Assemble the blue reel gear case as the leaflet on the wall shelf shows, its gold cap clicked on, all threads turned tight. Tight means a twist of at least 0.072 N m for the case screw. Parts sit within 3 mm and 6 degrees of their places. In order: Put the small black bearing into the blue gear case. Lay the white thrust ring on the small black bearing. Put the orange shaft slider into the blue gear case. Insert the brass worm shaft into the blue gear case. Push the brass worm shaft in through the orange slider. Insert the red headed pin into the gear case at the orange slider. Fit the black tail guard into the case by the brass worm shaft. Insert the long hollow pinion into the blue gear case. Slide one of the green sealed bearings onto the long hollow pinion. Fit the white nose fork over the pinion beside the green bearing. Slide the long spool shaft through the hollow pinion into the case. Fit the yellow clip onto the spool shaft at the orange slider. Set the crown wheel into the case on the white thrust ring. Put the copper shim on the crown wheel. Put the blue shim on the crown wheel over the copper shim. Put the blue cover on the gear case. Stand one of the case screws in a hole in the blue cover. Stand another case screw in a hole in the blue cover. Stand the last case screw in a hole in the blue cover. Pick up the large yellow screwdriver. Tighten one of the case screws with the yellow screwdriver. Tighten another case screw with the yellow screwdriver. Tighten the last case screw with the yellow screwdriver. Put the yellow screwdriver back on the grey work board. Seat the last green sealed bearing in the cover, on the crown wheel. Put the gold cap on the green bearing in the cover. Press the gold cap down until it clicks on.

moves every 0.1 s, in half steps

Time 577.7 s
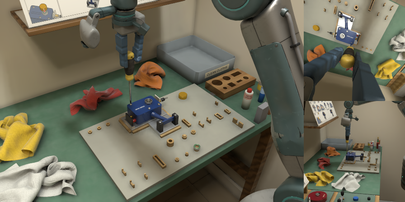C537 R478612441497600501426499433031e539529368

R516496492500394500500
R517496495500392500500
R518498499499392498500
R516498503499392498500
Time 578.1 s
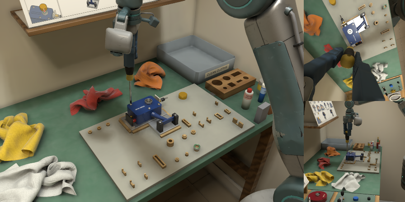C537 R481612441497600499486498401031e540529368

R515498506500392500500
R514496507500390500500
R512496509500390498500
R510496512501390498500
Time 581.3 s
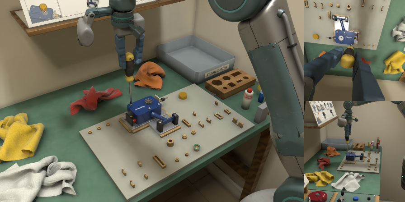C537 R476613443498600503406500465031e538530369

R499502502499542502500
hold
R501502496500502500500
hold
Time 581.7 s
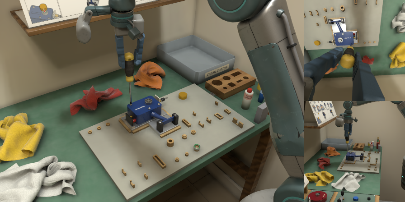C537 R476613443498600503403499476031e537531369

hold
R502494499500494500500
R503488497500486500500
R506486493500466500500
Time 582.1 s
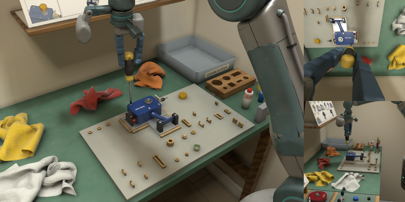C537 R476612443498600503405499469031e538530368

R509492492500444500500
R512496492500418500500
R514498491498402499500
R516496492498394499500
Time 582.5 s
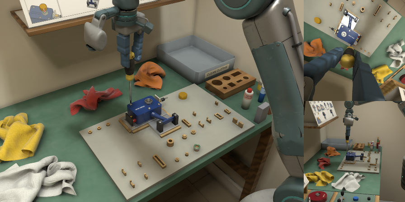C537 R479612441497600501441499420031e539529367

R517496495499392499500
R518496499500390500500
R515498501500390500500
R515498504500392498500
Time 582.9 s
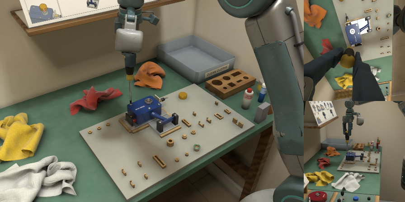C537 R482612441497600498506498400031e541529368

R514498507500392498500
R512496509500392500500
R510496512500390500500
R508498513501390498500
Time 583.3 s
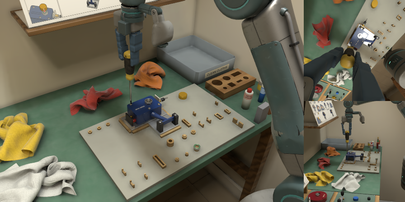C537 R484611443499600496575498434031e540530371

R502498514502392499500
R501496513500392500500
R498496513500394500500
R497498510500408500500
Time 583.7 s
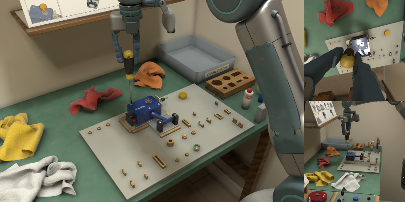C537 R484612447503600496600497507031e538533373

R496498506502428500500
R498498502502460500500
R500498500
R501504498499502502500
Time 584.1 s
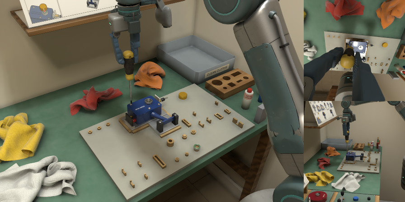C537 R483612448504600498592498540031e537534374

R502510496499510502500
R505508493500532500500
R507504488500556500500
R507502483498582499500
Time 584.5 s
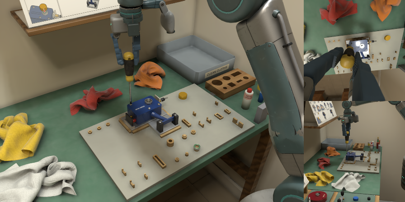C537 R484613447502600498599499512031e538533373

R505502483498600500500
R500502482496608500500
R499502482498610500500
R495502481498612501500
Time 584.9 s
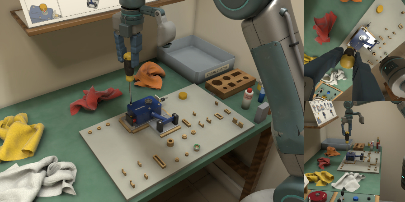C537 R484613444499600497579499439031e540530371

R492502484498612501500
R489502486497610500500
R488502489497610501500
R487502490499612502500
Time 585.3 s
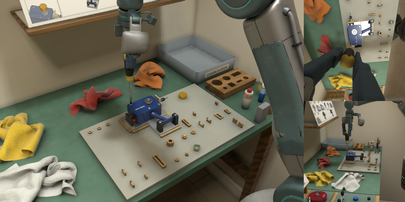C537 R482613442498600498521499402031e540529369

R487502493500612502500
R486502498500610502500
R486502501498610502500
R486502504499612503500
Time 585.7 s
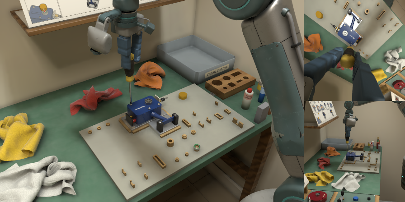C537 R478613441497600501436499423031e539529368

R489502505501608502500
R493502504501592501500
R495502504502572501500
R499502502499542502500
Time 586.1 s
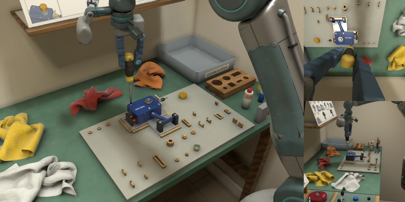C537 R476613443498600504404499473031e538530368

hold
R502502499500504500500
hold
hold
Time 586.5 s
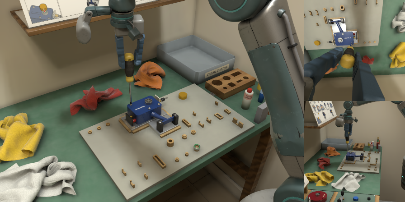C537 R476613443498600504403499476031e538530368

R500494498498494500500
R503488497498486500500
R506486493500466500500
R507490490500442500500
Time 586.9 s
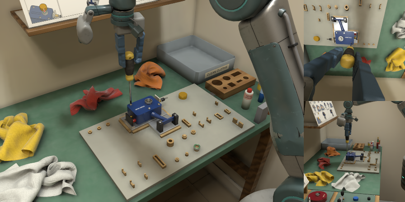C537 R477612442498600503409499459031e538530368

R511496489500418500500
R514498491500402500500
R516496495500394500500
R517496495499392499500
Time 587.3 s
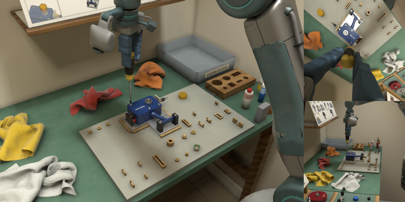C537 R479612441496600501449499414031e540528367

R517498497499392498500
R517498500499392498500
R517496506500390500500
R514496509500390500500
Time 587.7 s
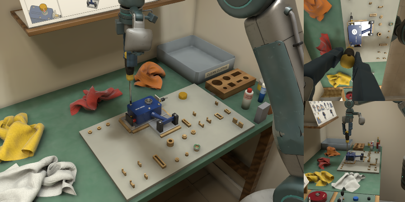C537 R482612441497600497525498403031e541529369

R512498509501392498500
R510498512501392498500
R506498512500390500500
R502496514500390500500
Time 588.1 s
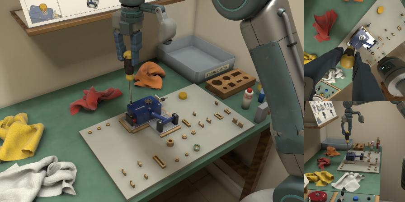C537 R484612445501600495591497460031e540531371

R501496513500392500500
R498498513502394499500
R497498510502408500500
R495496508500430500500
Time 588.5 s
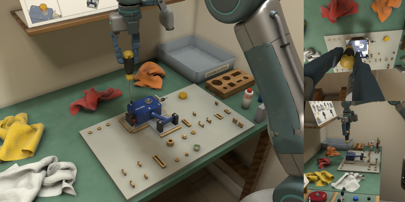C537 R483612447504600497596497529031e538533374

R498498501500460502500
R500500500
R502504496502502501500
R502508496500506500500
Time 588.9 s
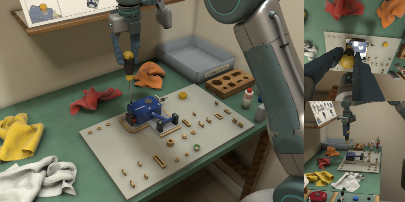C537 R483612448503600497592498538031e537534374

R502506496
R501506498500502500500
R501506498
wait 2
R501498498
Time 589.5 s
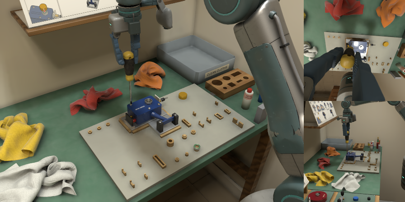C537 R483612448503600497593498537031e537534374

R501492498
R501490498
hold
hold
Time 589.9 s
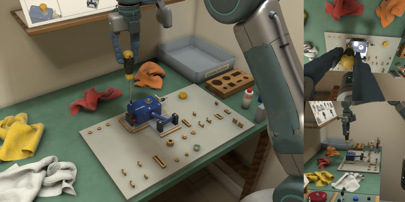C537 R483612448503600497593498537031e538534374

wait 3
R501498498
R501500498
hold
R503500499
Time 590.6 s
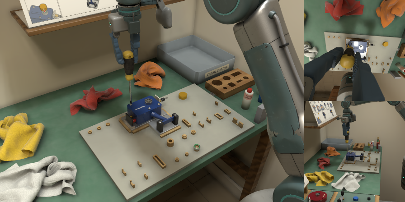C537 R483612448503600497593498537031e537534374

R503502499
hold
R501500498
R501496498
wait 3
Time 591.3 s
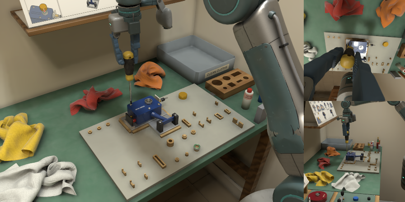C537 R483612448503600497593498537031e537534374

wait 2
R501496496
R501494496
R501492498
R500494500
R499496502
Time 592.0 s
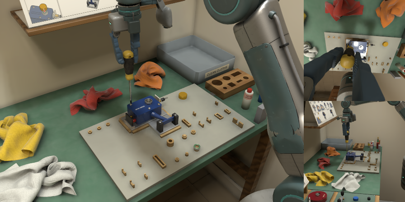C537 R483612448503600497593498537031e537534374

hold
hold
hold
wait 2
R501498498498500499500
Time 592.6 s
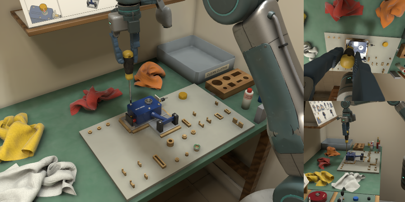C537 R483612448503600497593498537031e537534374

hold
R502500501
R503500499
R501502498
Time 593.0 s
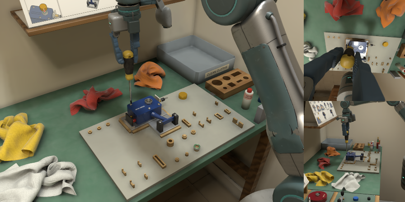C537 R483612449504600496593498537031e537535375

hold
R501500498
R501500498
R503502499
